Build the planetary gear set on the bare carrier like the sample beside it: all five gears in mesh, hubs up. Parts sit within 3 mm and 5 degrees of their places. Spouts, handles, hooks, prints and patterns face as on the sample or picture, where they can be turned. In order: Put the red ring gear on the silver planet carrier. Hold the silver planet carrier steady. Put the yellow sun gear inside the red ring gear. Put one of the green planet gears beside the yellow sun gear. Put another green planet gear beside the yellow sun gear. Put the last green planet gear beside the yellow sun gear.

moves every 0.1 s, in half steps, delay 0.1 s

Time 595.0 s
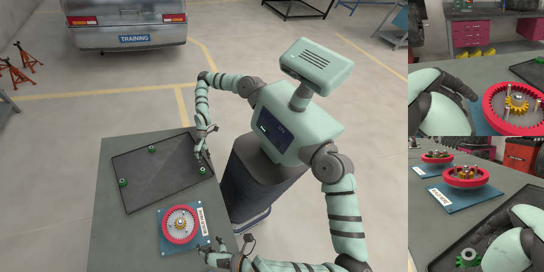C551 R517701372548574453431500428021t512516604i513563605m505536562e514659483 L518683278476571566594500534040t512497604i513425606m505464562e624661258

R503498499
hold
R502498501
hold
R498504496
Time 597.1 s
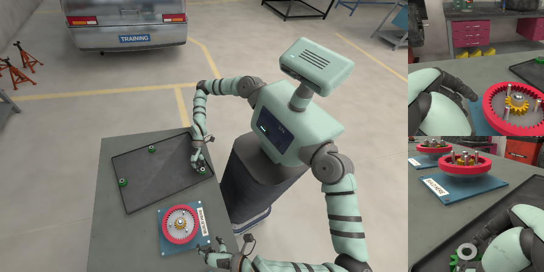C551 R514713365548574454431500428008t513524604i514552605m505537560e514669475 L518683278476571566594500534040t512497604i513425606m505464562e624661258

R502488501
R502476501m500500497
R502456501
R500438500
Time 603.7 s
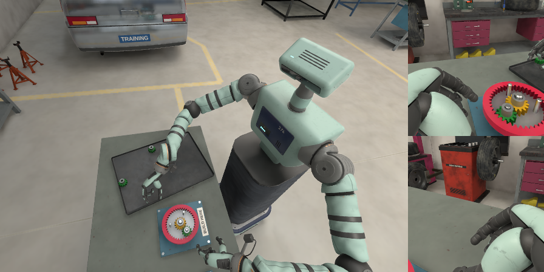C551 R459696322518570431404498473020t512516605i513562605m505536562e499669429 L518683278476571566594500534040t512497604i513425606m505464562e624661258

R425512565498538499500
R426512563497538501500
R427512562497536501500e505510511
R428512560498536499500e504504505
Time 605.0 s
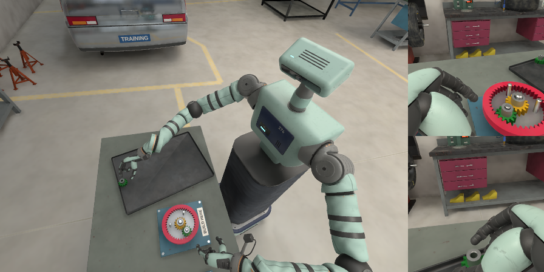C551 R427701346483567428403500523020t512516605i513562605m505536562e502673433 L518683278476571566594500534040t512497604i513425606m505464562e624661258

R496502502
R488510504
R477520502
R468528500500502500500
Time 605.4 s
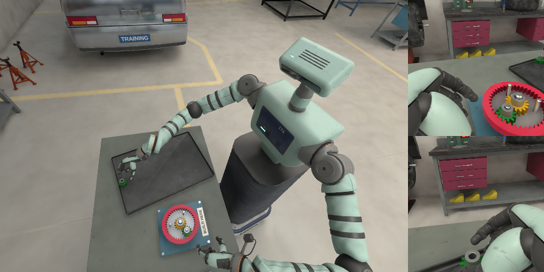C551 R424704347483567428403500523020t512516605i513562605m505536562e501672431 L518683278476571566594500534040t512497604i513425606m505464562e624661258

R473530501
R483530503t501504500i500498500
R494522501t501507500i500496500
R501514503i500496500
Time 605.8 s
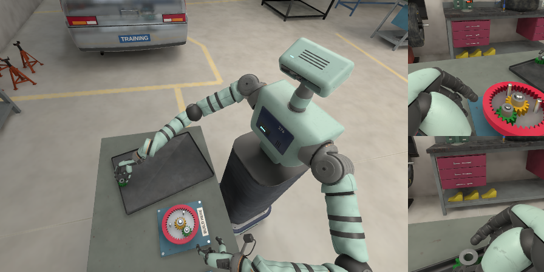C551 R420711346483568428403500523018t513518605i513561605m505536562e501672426 L518683278476571566594500534040t512497604i513425606m505464562e624661258

R503506502t500506500i500496500
Rt500505500i500496500
Rt500505500i500496500
Rt500500499i500496500
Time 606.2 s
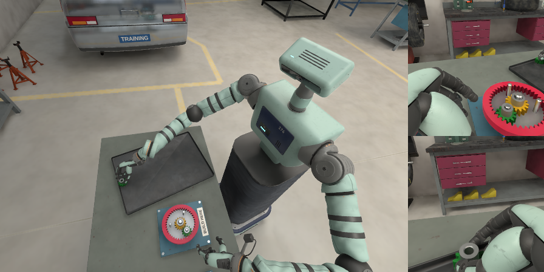C551 R420713346483568428403500523009t513525605i513556605m505536562e502672425 L518683278476571566594500534040t512497604i513425606m505464562e624661258

Rt500502499i500499500
Rt500506498i501495499m500500499
Rt500511497i501492497m500500497
Rt500512497i501490497
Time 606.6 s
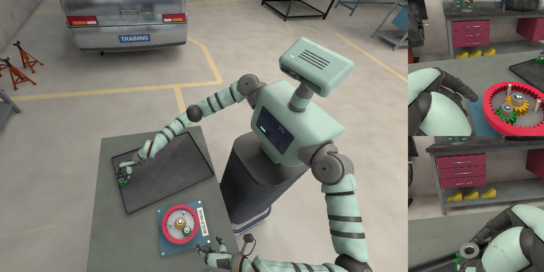C551 R420713346483568428403500523007t513527604i513555605m506536561e502672425 L518683278476571566594500534040t512497604i513425606m505464562e624661258

R502494504t501511497m500500497
R502486504m500500497
R502472501
R502450501m500500497
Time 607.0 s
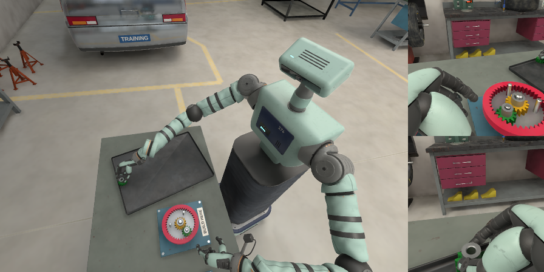C551 R420710346483568428403500523006t512528604i513555605m506537557e501672426 L518683278476571566594500534040t512497604i513425606m505464562e624661258

R503428502e485476519
R514416497499496502500e482472524
R529416489500490500500m500500498
R553430475500482500500
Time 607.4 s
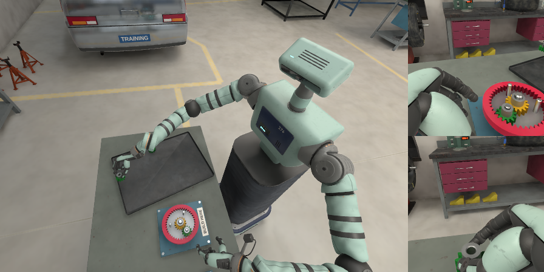C551 R423694345485568428402500520006t512528604i513555605m506537555e498667431 L518683278476571566594500534040t512497604i513425606m505464562e624661258

R575450464500476500500
R588474458498472499500m500501499
R593490455498468499500
R595496453500466500500e502504501
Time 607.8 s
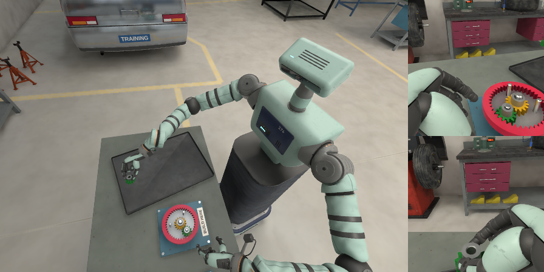C551 R441687336500567426400500500006t513528604i513555605m506537553e499668434 L518683278476571566594500534040t512497604i513425606m505464562e624661258

R597498452500466500500e501502496
R597498452498468499500e502504489
R596498451498468499500e501504484
R596498451500468500500e502502479
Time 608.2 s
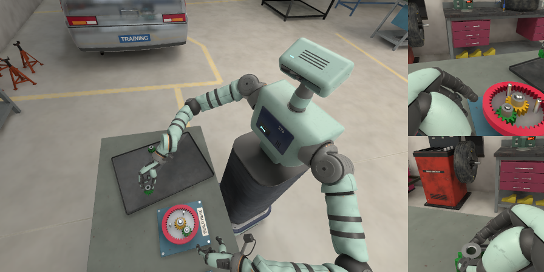C551 R463687325517567428403500476006t513528604i513555605m506538553e499669433 L518683278476571566594500534040t512497604i513425606m505464562e624661258

R597498452500468500500e501500474
R597496452498468499500
R592496453498468499500
R580496460500472500500
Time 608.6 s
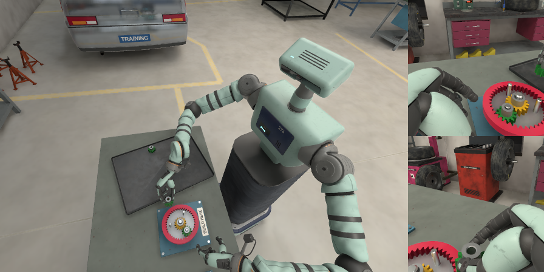C551 R484687314534567434411499454006t513528604i513555605m506538553e500670427 L518683278476571566594500534040t512497604i513425606m505464562e624661258

R567500468500478500500
R542506480500486500500
R519512493
R506508502498498499500
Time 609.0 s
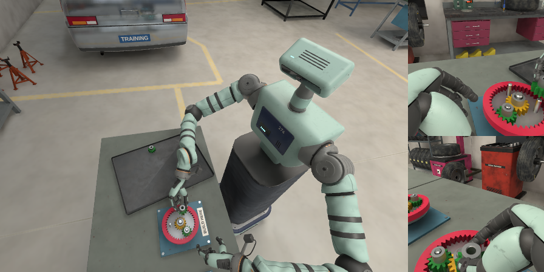C551 R494690308541568439417499444006t513528604i513555605m506538553e501671422 L518683278476571566594500534040t512497604i513425606m505464562e624661258

hold
hold
hold
R504502501502498501500
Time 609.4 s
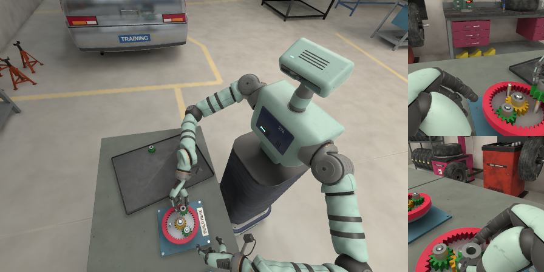C551 R494690309541567438417500444006t513528604i513555605m506538553e501671423 L518683278476571566594500534040t512497604i513425606m505464562e624661258

R506510502503496502500
R503522502503494502500
R501530503502494501500t502509497
R501530503500496500500
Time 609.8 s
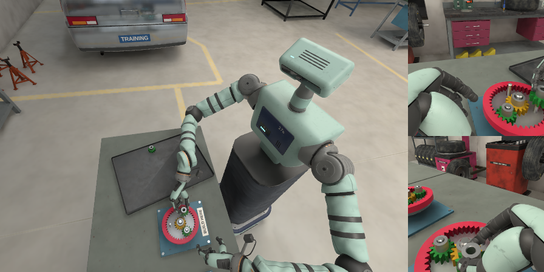C551 R495695308543569442419500441006t513528604i513555605m506538553e501671422 L518683278476571566594500534040t512497604i513425606m505464562e624661258

R501528503
R502520504
R503514502t501507498i501493498
R502508501t500502500i500498500
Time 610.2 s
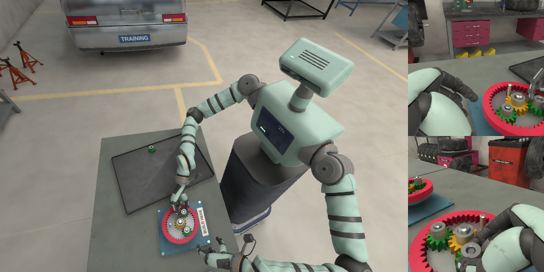C551 R495701308543569442420500440006t513528604i513555605m506538553e503674422 L518683278476571566594500534040t512497604i513425606m505464562e624661258

Rt500499500i500501500
Rt500499500i500501500
Rt500498500i500502500
R501498503t500498500i500502500
Rt500497500i500503500
Rt500495500i500502500m500499504
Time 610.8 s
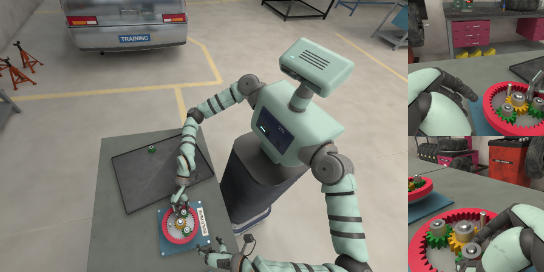C551 R495702308543569442420500440011t513524604i512558605m506538553e503674422 L518683278476571566594500534040t512497604i513425606m505464562e624661258

Rm500499506
Rt500497500m500499506
Rt500498500m500500505
R502494504m500500502
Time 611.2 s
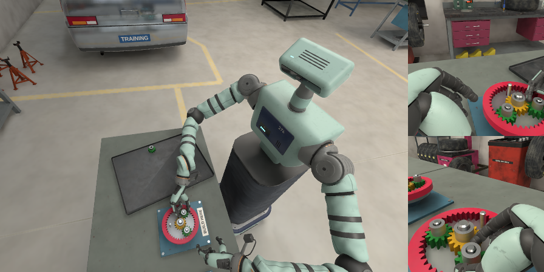C551 R495702308543569442420500440015t513520604i512560605m506536559e503674422 L518683278476571566594500534040t512497604i513425606m505464562e624661258

R502486504m500500502
R501476503t500497500i500503500
R499458504t500497500
R497444512500502500500t500497500
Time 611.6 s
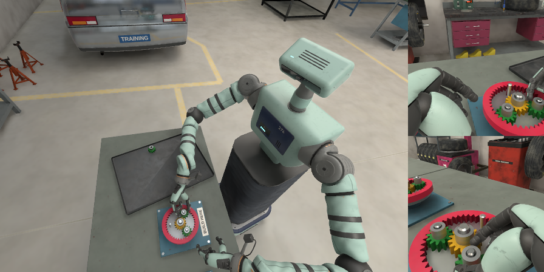C551 R495698309543569442420500440018t513518604i512561605m506536562e502672422 L518683278476571566594500534040t512497604i513425606m505464562e624661258

R485456540500508500500
R471474572500514500500
R462492588500518500500
R459504593500520500500e503502582
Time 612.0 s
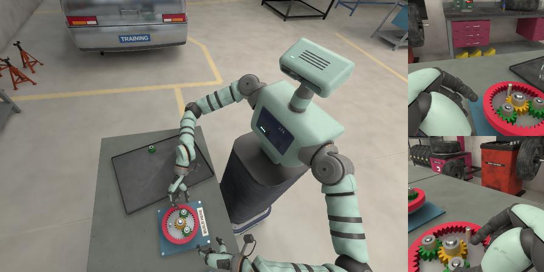C551 R490691319538569439415500447021t512516604i512563605m506536562e500671435 L518683278476571566594500534040t512497604i513425606m505464562e624661258

R458510595500520500500
R459512593500520500500
R460510591500520500500
R460510591500520500500
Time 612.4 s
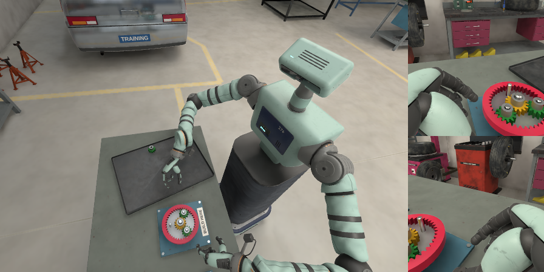C551 R480693340528569433408500461021t512516604i512563605m506536562e503671453 L518683278476571566594500534040t512497604i513425606m505464562e624661258

R461510594500518500500
R461510594502518501500
R460510591502520501500
R460510591501520498500
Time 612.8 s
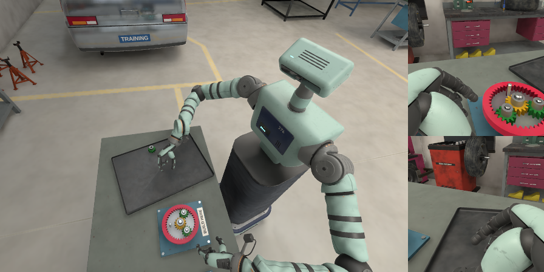C551 R471696360518570430403500475021t512516604i512563605m506536562e509669469 L518683278476571566594500534040t512497604i513425606m505464562e624662258

R460510591501520498500e525476556
R458510590500520500500e526476551
R458510590499520502500e528478548
R462510588500520500500
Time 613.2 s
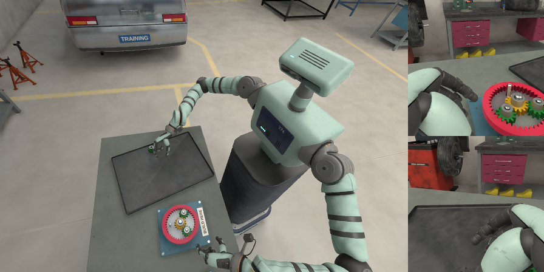C551 R461699380507569428401500490021t512516604i512563605m506536562e515663482 L518683278476571566594500534040t512497604i513425606m505464562e624661258

R467508577502518501500
R473508561502514501500
R482504541500510500500
R490500525500506500500
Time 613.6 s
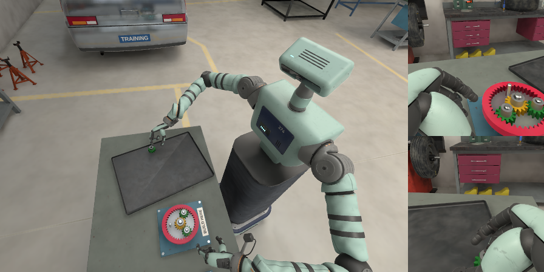C551 R454701395499570428400500501021t512516604i512563605m506536562e519661487 L518683278476571566594500534040t512497604i513425606m505464562e624661258

R497498512
hold
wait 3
R503498499
R504498498
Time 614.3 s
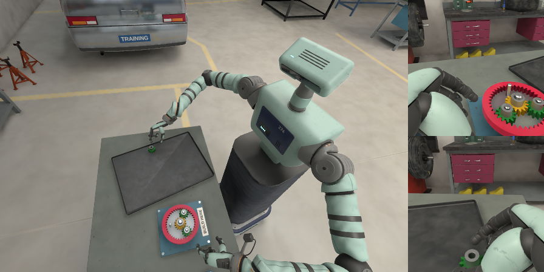C551 R452701398498570428400500504021t512516604i512563605m506536562e520660488 L518683278476571566594500534040t512497604i513425606m505464562e624661258

hold
hold
hold
R496502499
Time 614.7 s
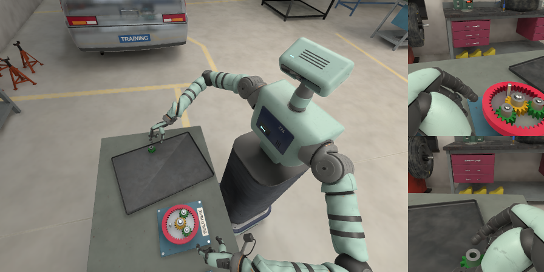C551 R453701397498570428400500504021t512516604i512563605m506536562e520660488 L518683278476571566594500534040t512497604i513425606m505464562e624661258

R487510498
R475520495500502500500
R467528495
R475532495
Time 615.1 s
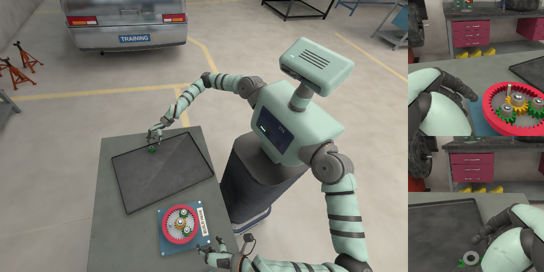C551 R447706396497570428400500504021t512516604i512563605m506536562e518663484 L518683278476571566594500534040t512497604i513425606m505464562e624661258

R485530497t500503500i500497500
R494524498t500505500i500495500
R500516500t500505500
R503506502t500504500i500495500
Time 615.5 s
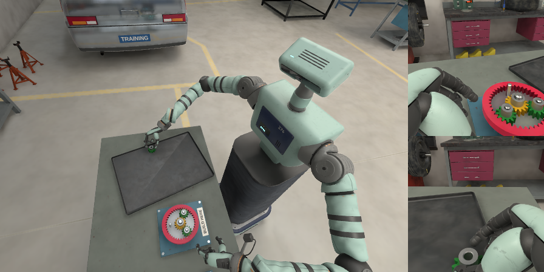C551 R445712396497569428400500504015t513520604i512559605m506536562e517667481 L518683278476571566594500534040t512497604i513425606m505464562e624661258

Rt500504500i500495500
R502498501i500495500
Rt500504500i500495500
Rt500504500i501495500
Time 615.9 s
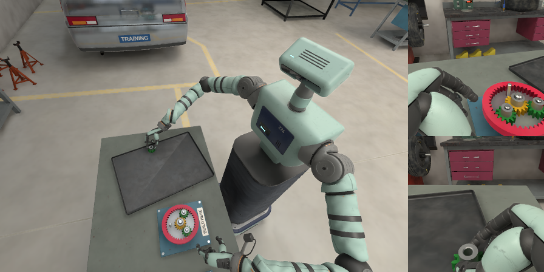C551 R445712396497570428400500504008t513524605i513553606m506536562e517667481 L518683278476571566594500534040t512497604i513425606m505464562e624661258

Rt500502499i500497499
Rt500506499i501494498m500500499
Rt501510497i502490496m500500497
R502494501
R502486501t501511497i502490497m500500497
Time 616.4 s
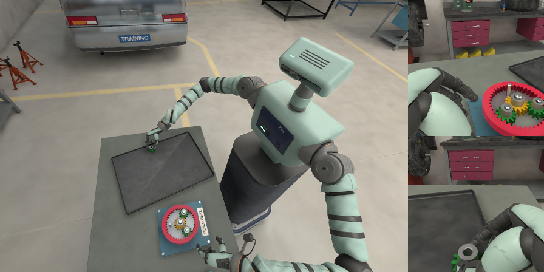C551 R445712396497570428400500504007t513524604i513552605m506536559e517667481 L518683278476571566594500534040t512497604i513425606m505464562e624661258

R502474501i501490497m500500497
R503452499
R504430498m500500497
R506416487500498500500e482450509
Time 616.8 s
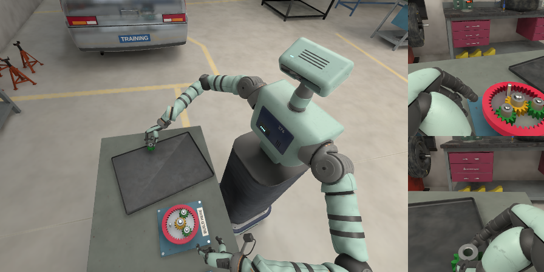C551 R445703396497570428400500505007t513524604i513552605m506536556e516662483 L518683278476571566594500534040t512497604i513425606m505464562e624661258

R512414472500494500500e476452500
R520430449500490500500m500501498e474474485
R529450425500486500500e471496468
R534472410500484500500e468516452
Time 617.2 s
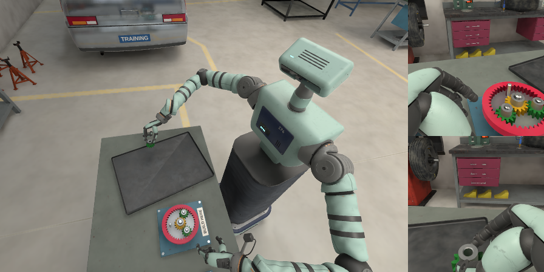C551 R449688385502570429400500498008t513524604i513552605m506537554e510655480 L518683278476571566594500534040t512497604i513425606m505464562e624661258

R536488404500482500500e468528440
R537494399499482502500e470530434
R538496400499482502500
R537496402500482500500
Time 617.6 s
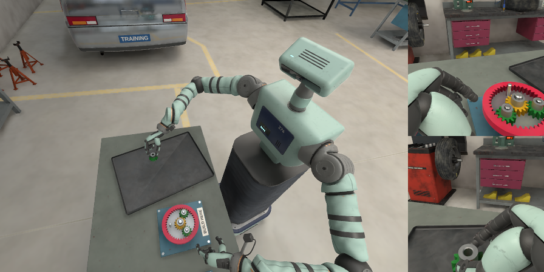C551 R457688362511570430401500484008t513524604i513552605m506537553e504662466 L518683278476571566594500534040t512497604i513425606m505464562e624661258

R537496402498482499500
R537496402498482499500
R537496402500482500500
R537496402499482502500
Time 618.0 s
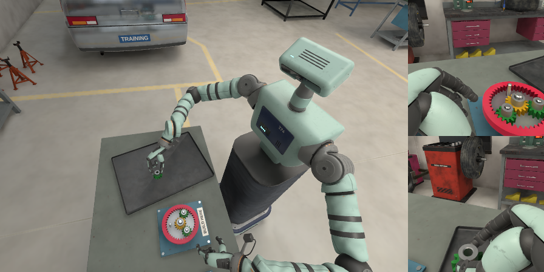C551 R465688340521570432404500471008t513524604i513552605m506537553e499665448 L518683278476571566594500534040t512497604i513425606m505464562e624661258

R537496402499482502500
R539496403500482500500
R539496403500484500500
R536496404500484500500
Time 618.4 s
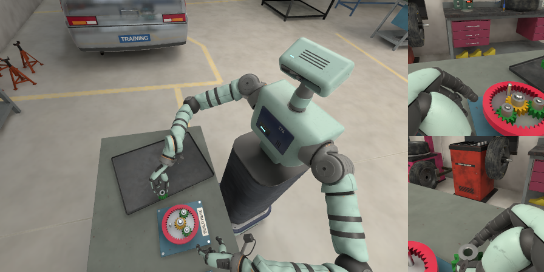C551 R474688318530570436409500458008t513524604i513552605m506537553e498666428 L518683278476571566594500534040t512497604i513425606m505464562e624661258

R534496407498482499500e503482410
R532496418497486501500e506480420
R525500435499490502500e513486431
R514506461500492500500
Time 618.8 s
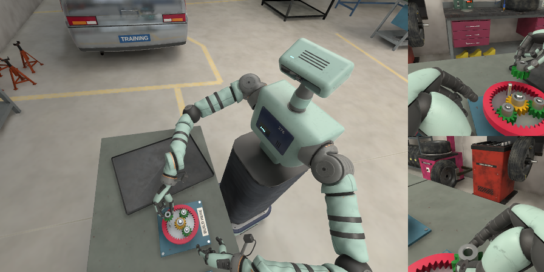C551 R480688300537570439414500448008t513524604i513552605m506537553e498663414 L518683278476571566594500534040t512497604i513425606m505464562e624661258

R506512487
R502508501
hold
hold
